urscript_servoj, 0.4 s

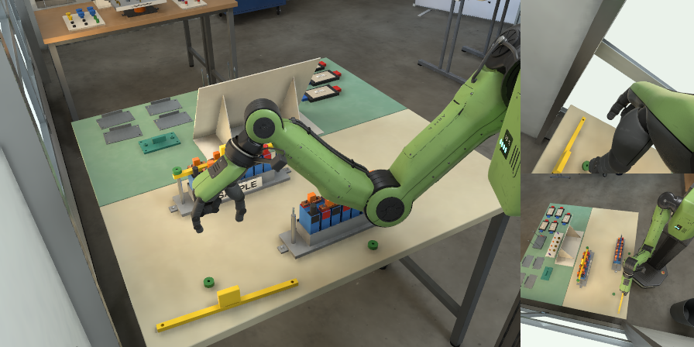R joints 37 -14 96 -98 -21, 608 -30 262, 0 -1 -100, 90 43 0, 44, tips 15 7 124, 15 87 125, 7 44 74, -10 40 66. Torso joints 810. Base. Camera 439 625 879, 10 -79 -60, -99 -10 -4
servoj([0.6450, -0.2495, 1.6699, -1.7156, -0.3589])
rq_move(139)
set_thumb([0.015, 0.007, 0.124])
set_index([0.015, 0.087, 0.125])
set_middle([0.007, 0.044, 0.074])
set_ring([-0.010, 0.040, 0.066])
set_torso([0.810])
set_base([0.000, 0.000, 0.0000])

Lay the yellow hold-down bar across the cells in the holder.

servoj([0.6548, -0.2493, 1.6732, -1.7283, -0.3564])
rq_move(140)
set_thumb([0.015, 0.006, 0.125])
set_index([0.015, 0.088, 0.125])
set_middle([0.006, 0.044, 0.073])
set_torso([0.764])
set_base([0.000, 0.000, -0.0001])
